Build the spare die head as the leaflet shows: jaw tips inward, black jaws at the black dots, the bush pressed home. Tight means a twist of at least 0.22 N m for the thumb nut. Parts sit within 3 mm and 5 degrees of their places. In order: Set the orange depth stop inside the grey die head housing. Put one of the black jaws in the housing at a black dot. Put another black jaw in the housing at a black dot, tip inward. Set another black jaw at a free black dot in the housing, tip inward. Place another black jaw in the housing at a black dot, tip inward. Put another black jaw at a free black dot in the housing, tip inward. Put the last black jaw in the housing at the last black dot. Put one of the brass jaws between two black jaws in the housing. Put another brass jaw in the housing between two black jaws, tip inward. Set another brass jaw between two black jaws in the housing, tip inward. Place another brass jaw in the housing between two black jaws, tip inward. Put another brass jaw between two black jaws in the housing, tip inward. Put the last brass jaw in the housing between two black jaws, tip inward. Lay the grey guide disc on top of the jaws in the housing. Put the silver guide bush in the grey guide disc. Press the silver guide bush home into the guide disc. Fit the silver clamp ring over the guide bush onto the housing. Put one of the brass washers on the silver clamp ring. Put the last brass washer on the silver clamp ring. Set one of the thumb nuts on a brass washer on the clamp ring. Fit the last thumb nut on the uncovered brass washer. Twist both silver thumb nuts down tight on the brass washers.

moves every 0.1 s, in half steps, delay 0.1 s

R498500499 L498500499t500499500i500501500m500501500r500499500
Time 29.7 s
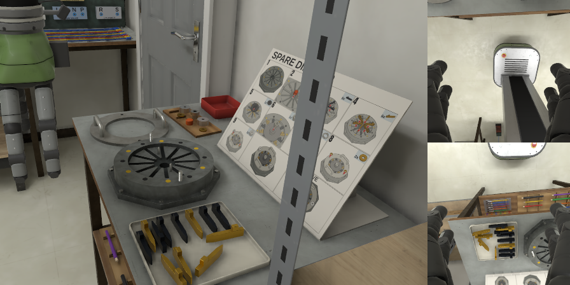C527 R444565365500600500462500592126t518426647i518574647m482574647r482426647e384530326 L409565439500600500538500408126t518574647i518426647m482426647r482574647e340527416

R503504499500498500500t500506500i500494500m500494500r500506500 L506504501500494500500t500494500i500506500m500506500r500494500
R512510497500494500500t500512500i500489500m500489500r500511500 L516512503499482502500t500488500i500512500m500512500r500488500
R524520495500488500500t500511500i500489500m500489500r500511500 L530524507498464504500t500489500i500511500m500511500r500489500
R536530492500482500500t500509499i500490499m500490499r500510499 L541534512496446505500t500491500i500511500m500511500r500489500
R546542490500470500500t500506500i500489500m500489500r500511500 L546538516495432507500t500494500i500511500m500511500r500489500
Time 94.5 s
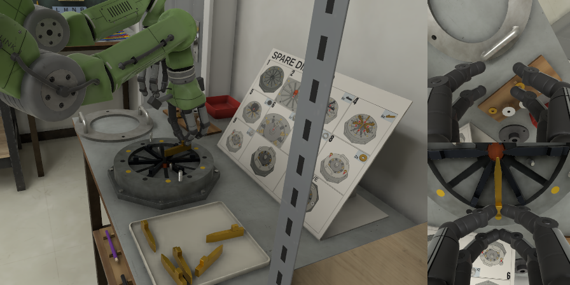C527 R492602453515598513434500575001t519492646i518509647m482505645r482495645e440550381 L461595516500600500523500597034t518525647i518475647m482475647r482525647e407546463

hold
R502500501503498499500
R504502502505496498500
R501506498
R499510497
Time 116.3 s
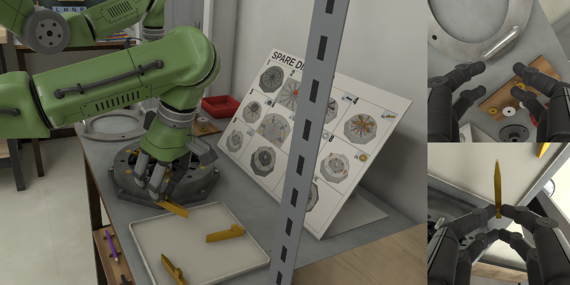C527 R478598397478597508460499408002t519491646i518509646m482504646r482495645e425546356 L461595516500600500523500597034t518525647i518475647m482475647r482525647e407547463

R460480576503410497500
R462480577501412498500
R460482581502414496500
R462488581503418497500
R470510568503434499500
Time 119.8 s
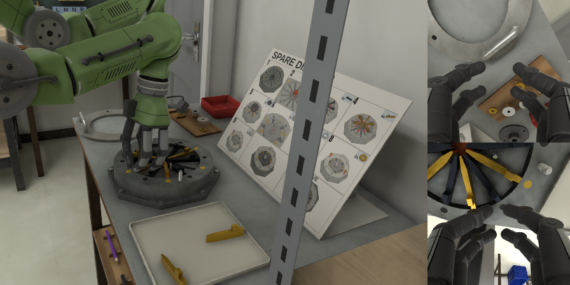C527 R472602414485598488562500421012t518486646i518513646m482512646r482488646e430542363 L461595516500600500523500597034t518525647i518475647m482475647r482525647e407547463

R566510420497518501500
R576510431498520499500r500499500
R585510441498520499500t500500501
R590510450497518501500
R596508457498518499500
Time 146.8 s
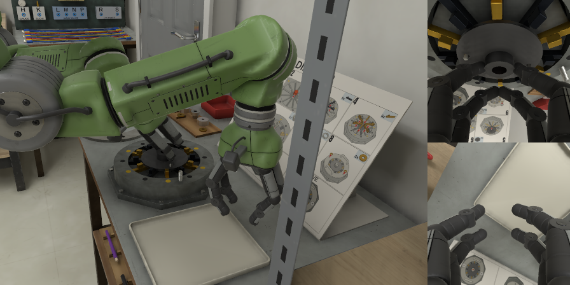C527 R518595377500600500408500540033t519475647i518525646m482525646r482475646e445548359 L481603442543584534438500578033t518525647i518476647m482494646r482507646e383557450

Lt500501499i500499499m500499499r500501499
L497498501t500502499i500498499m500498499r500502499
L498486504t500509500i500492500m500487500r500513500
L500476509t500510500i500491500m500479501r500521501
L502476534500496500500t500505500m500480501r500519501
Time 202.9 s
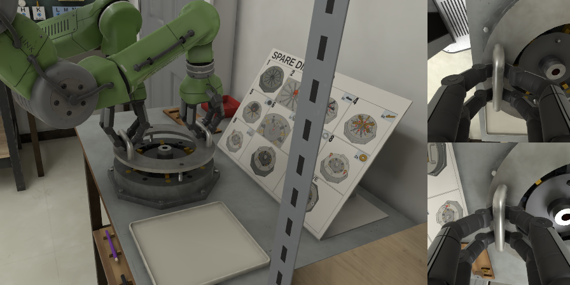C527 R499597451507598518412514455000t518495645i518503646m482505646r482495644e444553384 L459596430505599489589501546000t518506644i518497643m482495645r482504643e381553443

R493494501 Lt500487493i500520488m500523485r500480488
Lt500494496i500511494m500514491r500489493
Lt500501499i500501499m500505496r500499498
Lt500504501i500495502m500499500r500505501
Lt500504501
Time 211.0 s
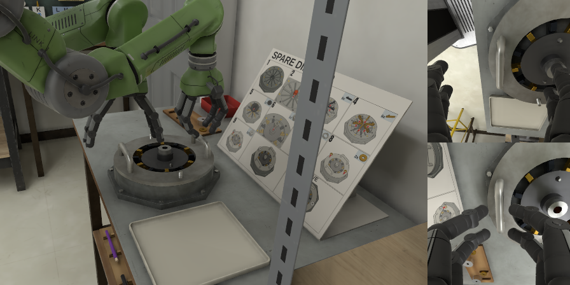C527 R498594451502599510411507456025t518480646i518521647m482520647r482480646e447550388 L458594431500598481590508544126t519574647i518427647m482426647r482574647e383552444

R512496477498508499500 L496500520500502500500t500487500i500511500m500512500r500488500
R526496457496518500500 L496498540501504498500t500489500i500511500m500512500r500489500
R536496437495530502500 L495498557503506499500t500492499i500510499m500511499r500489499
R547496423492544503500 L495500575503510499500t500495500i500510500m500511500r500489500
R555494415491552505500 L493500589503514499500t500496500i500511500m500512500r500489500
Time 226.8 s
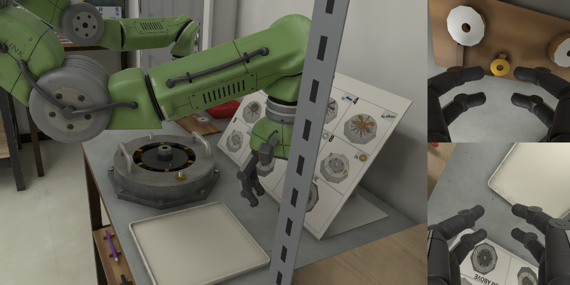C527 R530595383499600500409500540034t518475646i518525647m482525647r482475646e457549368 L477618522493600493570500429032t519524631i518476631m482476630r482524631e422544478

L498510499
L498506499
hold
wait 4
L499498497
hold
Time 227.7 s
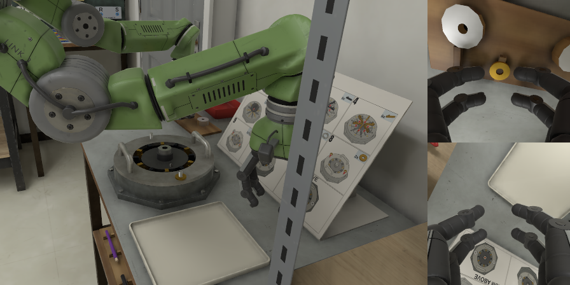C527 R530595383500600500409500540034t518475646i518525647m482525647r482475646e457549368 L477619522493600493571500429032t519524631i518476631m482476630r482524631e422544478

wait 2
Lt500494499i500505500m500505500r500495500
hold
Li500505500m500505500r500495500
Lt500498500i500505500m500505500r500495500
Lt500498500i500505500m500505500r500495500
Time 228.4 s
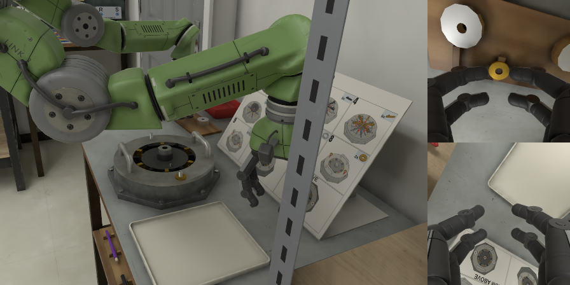C527 R530595383500600500409500540034t518475646i518525647m482525647r482475646e457549368 L477619522493600493571500429021t519518630i518481631m482482630r482519631e422544478

Lt500498500i500505500m500505500r500495500
L498498499t500502500i500500499m500505500r500495500
Li500500499m500505500r500495500
Lm500505500r500495500
Lm500505500r500495500
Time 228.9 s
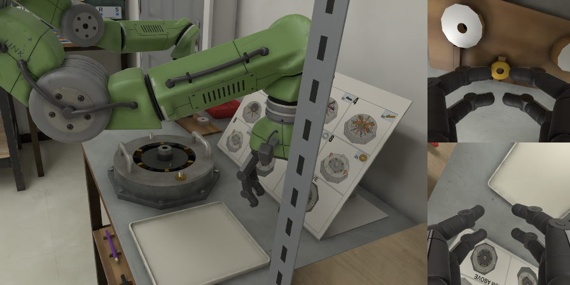C527 R530595383500600500409500540034t518475646i518525647m482525647r482475646e457549368 L477619522493600493571500429020t519519631i518484630m482490631r482511631e422544478

Lm500505500r500495500
Lm500505500r500495500
Lt500495499i500504499m500503498r500497498
Lt500495500i500502500m500502499r500497499
Lm500502500
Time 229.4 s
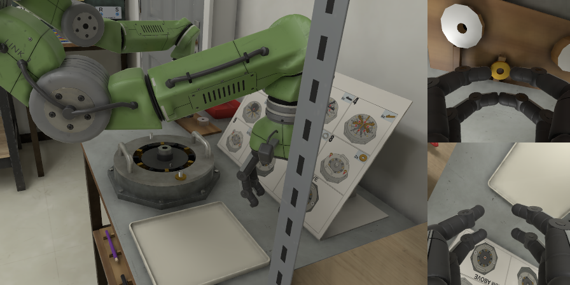C527 R530595383500600500409500540034t518475646i518525647m482525647r482475646e457549368 L477619522493600493571500429017t519518630i518484630m482494631r482507631e422544478

Lt500497499i500504498m500505498r500495498
Lt500496498i500506497m500506496r500494496
hold
L496494498m500506496
L497484497i500507496m500507496r500493496
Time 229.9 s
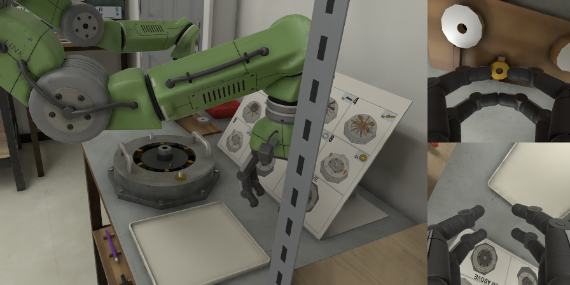C527 R530595383499600500409500540034t518475646i518525647m482525647r482475646e457549368 L477618522493600493571500429016t519516631i518484631m482494630r482506630e422544478

L495472482500502500500t500494498i500509496m500509496r500492496
L486466457499506502500t500493497i500510495m500509495r500491495
L480466432499514502500i500511495m500510494r500490494
L475468413500522500500t500492496m500511494r500489494
L471470402500528500500t499491495i500512494m500511493r500488493
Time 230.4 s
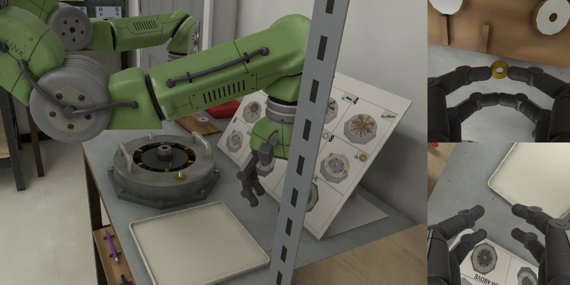C527 R530595383499600500409500540034t518475646i518525647m482525647r482475646e457549368 L474610509492600494564501423016t519516632i518484631m482495631r482506631e414546468

L469472401499532502500
L469474401497534501500
L471474402497534501500
L469474401499534502500
L469474401499532502500
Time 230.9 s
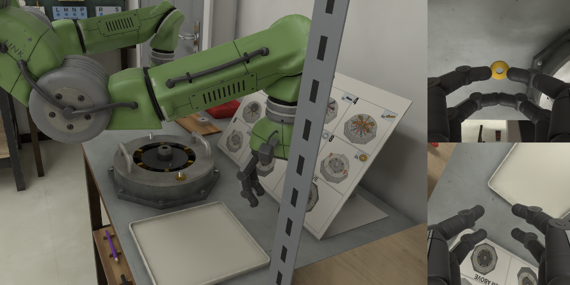C527 R530595383499600500409499540034t518475646i518525647m482525647r482475646e457549368 L465602479491600498534501406016t518516632i518484631m482495631r482506631e400546456

L472476405497528501500
L476480415497522501500
L480490432497514501500
L487502455
L493508475498502499500
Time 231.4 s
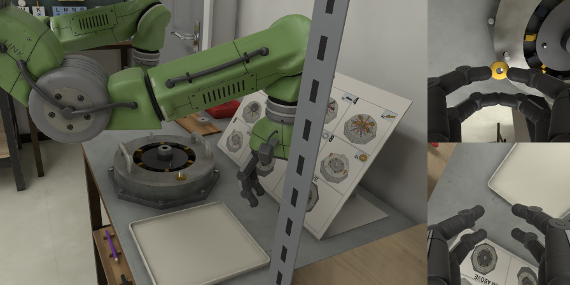C527 R530595383499600500409500540034t518475646i518525647m482525647r482475646e457549368 L460599461490600499521501402016t518516632i518484631m482495631r482506631e391545452

hold
hold
hold
L502506501497500501500
L505514502495500498500
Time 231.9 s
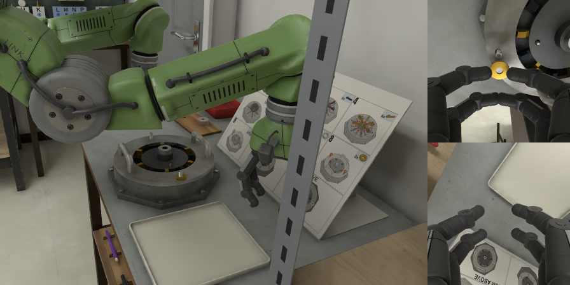C527 R530595383500600500409500540034t518475646i518525647m482525647r482475646e457549368 L461601461490599498520500402016t518516632i518484631m482495631r482506631e391546452

L507518503495500498500
L507518505495500498500
L503516503
L500514500i499512494
L498514499i499512494
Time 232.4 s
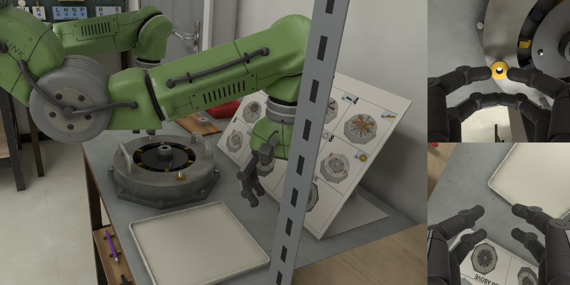C527 R530595383499600500409500540034t518475646i518525647m482525647r482475646e457549368 L462606461492599494520496402016t518516632i518484631m482495631r482506631e392548452

L496514498i499512494
L498512499i499512494
L498512499i498512494
Li498512494
Li498512494
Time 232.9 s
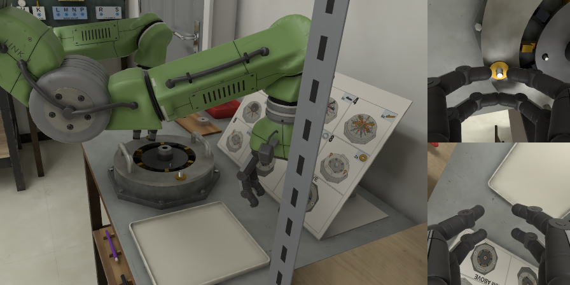C527 R530595383499600500409500540034t518475646i518525647m482525647r482475646e457549368 L462609461492599494520496402016t518516631i518484631m482495631r482506631e392549452

Li498512494
Li498512494
Ri500501500 Li498512494
Rt500493503i500507502m500507502r500493502 Li498512494
Rt500479505i500523504m500523504r500477504 Li498512494
Rt500464503i500538502m500538502r500462502 Li498512493
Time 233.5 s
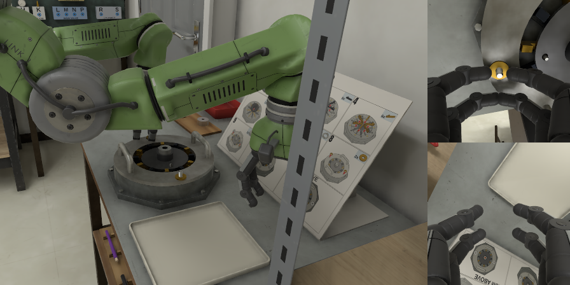C527 R530595383499600500409500540052t518466650i518533649m482534649r482466649e457549368 L462609461492599494520496402016t518516631i518484631m482495631r482506631e391549452

Rt500462498i500540498m500540498r500460498 Li498512493
Rt500474496i500527496m500527496r500473496 Li498512494
Rt500486496i500513496 Li498512494
Lr500489493
hold
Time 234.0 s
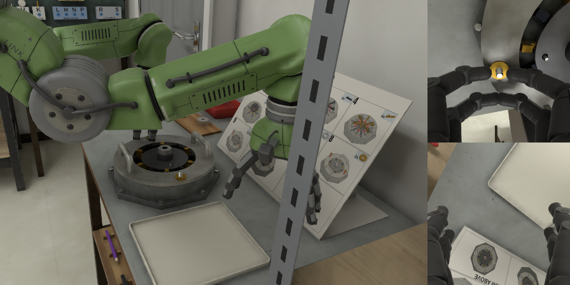C527 R530595383499600500409500540126t518426647i518573647m482573647r482427647e457549368 L462609461492599494520496402016t518516631i518484631m482495631r482506631e392549452

Rt500506500i500498500m500498500r500502500 Lt501494496i500509496m500507495r500492495
Rt500514500i500492500m500492500r500508500 L497500501501500498500t500498499i500503499m500501499r500498499
Ri500488500m500489500r500511500 Lt500501500i500499500m500498500r500502500
Rt500509499i500489499m500490499r500510499 L498498499t500502500m500497500r500504500
Rt500506499i500489499m500491499r500510499 L498498499t500503500i500497500m500497500r500504500
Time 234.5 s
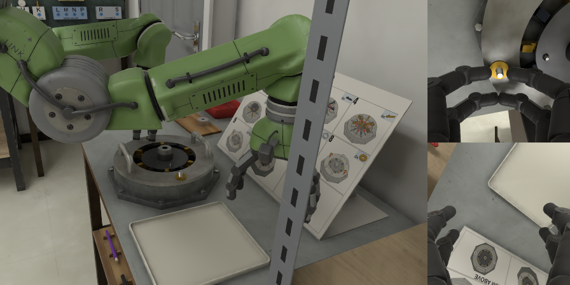C527 R530595383499600500409500540103t518441646i518560647m482561647r482439647e457549368 L462609461492600494520496402018t518517631i518483631m482492631r482509631e391549452

Rt500505500i500489500m500490500r500511500 Lt500505500i500494500m500490500r500510500
Rt500504500i500488500m500489500r500512500 L497496501t500509500i500490500m500484500r500515500
Rt500505500i500487498m500489500r500512499 L499486502t500505500i500493500
Rt500507500i500488493m500489496r500512494 L506476507499498502500t500501499i500497499m500492500
Rt500508500i500487487m500489491r500512489 L519476530499490502500i500502499
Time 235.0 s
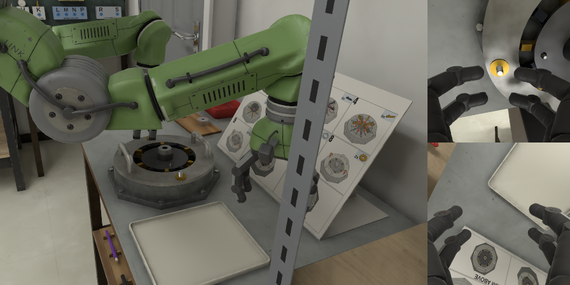C527 R530595383500600500409500540077t518448646i518542644m482545646r482457645e457549368 L463606462492599494521496402033t518524631i518475631m482477631r482523631e392548452

Rt500509499i500488487m500487486r500513486 L535482555501476498500
Rt500509495i500489491m500488488r500511490 L546498573503456497500m500501500r500499500
Rt500509491i500495496m500489492r500509494 L553508583503438497500
Rt500509488m500497497r500502498 L555512588505424498500
Rt500511489i500497500m500497499r500503500 L555512588506416496500
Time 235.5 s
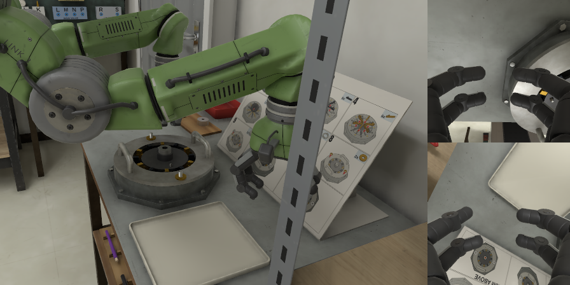C527 R531595383500600500409500540046t518466635i518528631m482528631r482473630e457549368 L477606484497600493568497427030t518523630i518477630m482477631r482523631e406548458

Rt500509493m500497500 L556512586508414497500
Rt500506498i500499500m500499500r500501500 L554512585509412500500
Rt500501501i500491497m500491497r500509497 L556514586509416500500
Rt500502500i500499500m500499500r500501500 L556514586507422499500
L549516577507436499500
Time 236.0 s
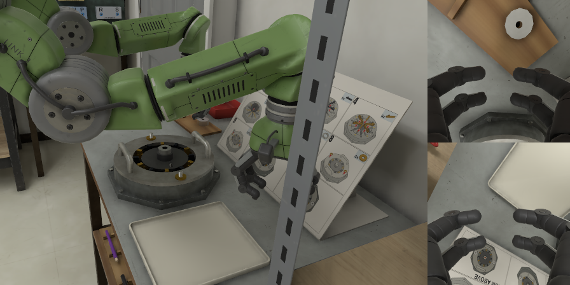C527 R530595383500600500409500540033t518473632i518522629m482522629r482478629e457549368 L491610506499600497599500488030t518523630i518477630m482477631r482523631e424546470

Rt500502499 L542518564505452498500
L528520541503472499500
L513520519503488499500
L502514505503496499500
hold
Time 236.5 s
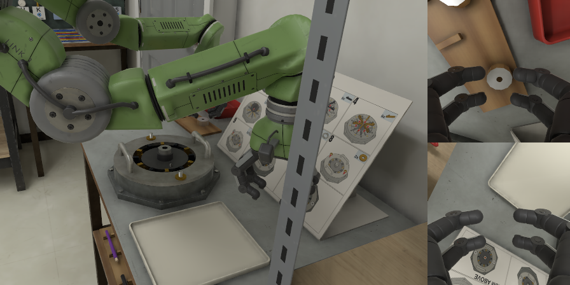C527 R530595383500600500409500540033t518475631i518525631m482525630r482475631e457549368 L498615516499600500599501513030t518523630i518477630m482477631r482523631e432542477

hold
hold
hold
hold
hold
R501498498
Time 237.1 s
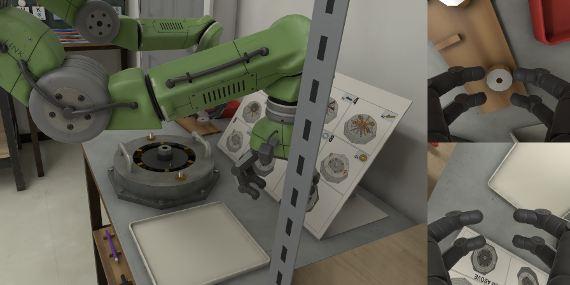C527 R530595383499600500409500540033t518475631i518525631m482525630r482475631e457549368 L498615516500600500599500513030t518523630i518477630m482477631r482523631e432542477

hold
R498500499
hold
hold
L499512497
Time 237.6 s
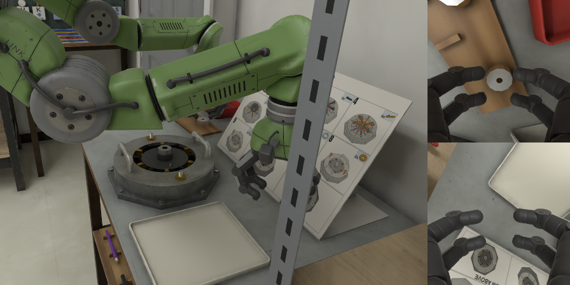C527 R531595383499600500409500541034t518475631i518525631m482525630r482475631e457549368 L498615516500600500599500513030t518523630i518477630m482477631r482523631e432542477

L501524498
R498498499 L499524497
L498516499
L498508499501500498500
hold
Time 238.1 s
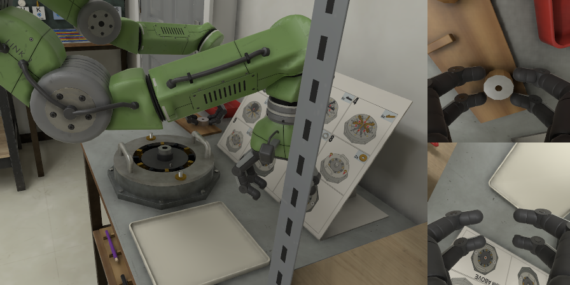C527 R531595383499600500409500540034t518475631i518525631m482525630r482475631e457549368 L499620516500600500599500513030t518523630i518477630m482477631r482523631e433542477

hold
hold
Lt500495500i500505500m500505500r500495500
hold
Li500505500m500505500r500495500
Lt500497500i500505500m500505500r500495500
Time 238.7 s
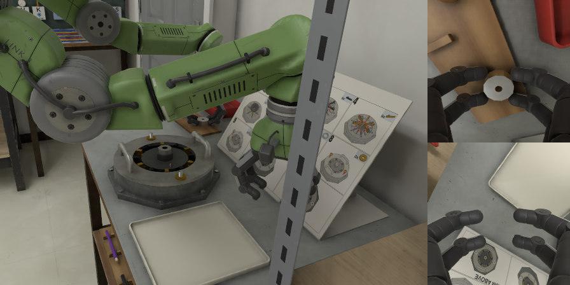C527 R531595383499600500409500540034t518475631i518525631m482525630r482475631e457549368 L498620516500600500599500513022t518519631i518481630m482481631r482519631e433542477

Li500505500m500505500r500495500
Lt500497500i500505500m500505500r500495500
Lt500499500i500505500m500501500r500498500
Lt500499498i500503498m500504497r500496497
Lt500495496i500508495m500509494r500491494
